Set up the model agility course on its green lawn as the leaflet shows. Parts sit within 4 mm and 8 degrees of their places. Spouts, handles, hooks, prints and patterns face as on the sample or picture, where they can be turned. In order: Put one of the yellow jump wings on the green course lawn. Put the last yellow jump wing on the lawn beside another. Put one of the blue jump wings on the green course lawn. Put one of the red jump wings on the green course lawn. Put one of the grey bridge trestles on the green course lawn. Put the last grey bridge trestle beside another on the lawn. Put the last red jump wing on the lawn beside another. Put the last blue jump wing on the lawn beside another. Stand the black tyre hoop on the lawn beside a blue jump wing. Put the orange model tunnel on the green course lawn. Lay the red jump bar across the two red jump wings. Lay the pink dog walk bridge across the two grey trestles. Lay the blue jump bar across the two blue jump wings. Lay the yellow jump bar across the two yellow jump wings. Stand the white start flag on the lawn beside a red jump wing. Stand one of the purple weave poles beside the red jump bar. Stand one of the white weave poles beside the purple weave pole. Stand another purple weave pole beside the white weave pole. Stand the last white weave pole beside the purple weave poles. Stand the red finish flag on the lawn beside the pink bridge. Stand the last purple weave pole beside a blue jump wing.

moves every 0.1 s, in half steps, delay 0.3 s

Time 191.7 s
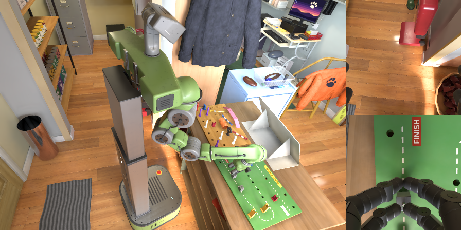C545 R603755401491597522594500535000t518493647i518507647m482506647r482490646e535710401 L429697605484587547595500531126t518574647i518426647m482426647r482574647e460694522

R498524498t500505498i500493497m500494497r500504498
R498528498t500506498i500491497m500493497r500504498
R498526500i500491496
R498520500t500505498r500504498
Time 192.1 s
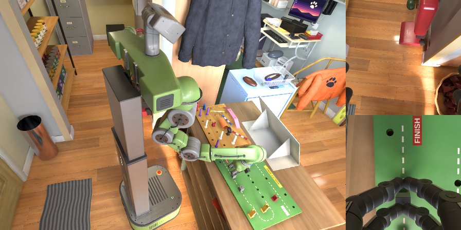C545 R603756401492597522594500535000t518494647i518507648m482505647r482493647e535710401 L429697605484587547595500531126t518574647i518426647m482426647r482574647e460694522

Rr500505498
Ri500493496
Rt500504497
R496518501i500493497
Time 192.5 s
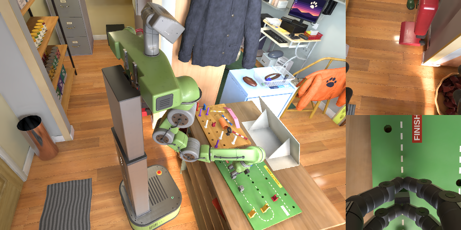C545 R604758400493597522594499535000t518495647i518506648m482504646r482491646e535712401 L429697605485587547595500531126t518574647i518426647m482426647r482574647e460694522

R496526501
R494530499t500504498
R494530499
Rt500504498i500494497
Rt500503498
hold
